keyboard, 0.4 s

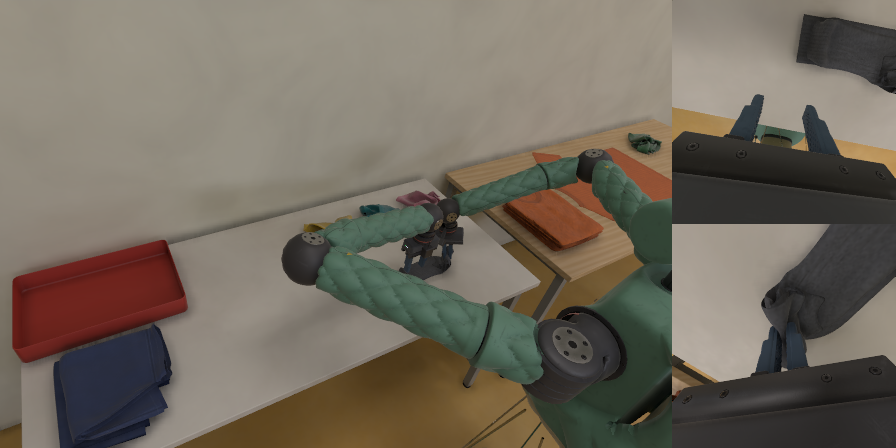R 523 1134 1201, 23 97 -6, -94 24 22, 8. L 350 1028 1029, 0 100 0, 87 0 49, 50. Base. Camera 1990, 6 65 76, 100 -9 0

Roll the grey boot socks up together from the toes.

R> a19 r1 w3 k2 q4 l13 x3 L> a1
